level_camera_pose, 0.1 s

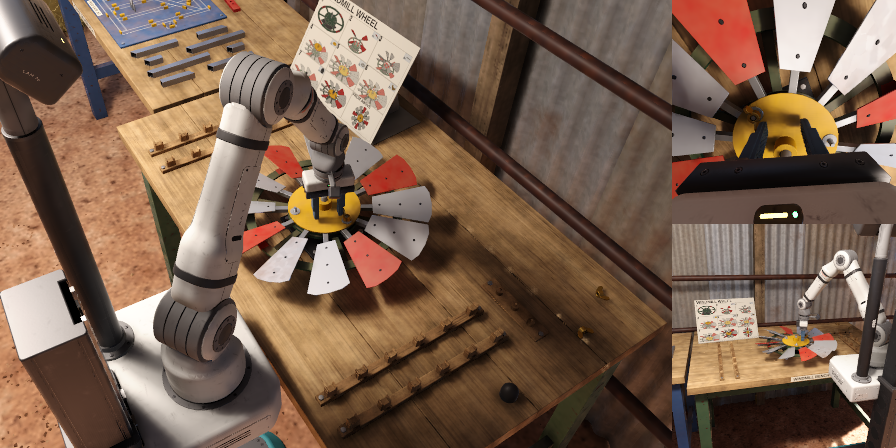R 6 1103 1072, 0 100 0, -97 0 -24, 46. Base. Camera 1202, 2 73 68, 100 -2 0
R501776518500600500403500476046 B500500500

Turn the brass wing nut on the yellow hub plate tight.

R506776520500600500403500476047
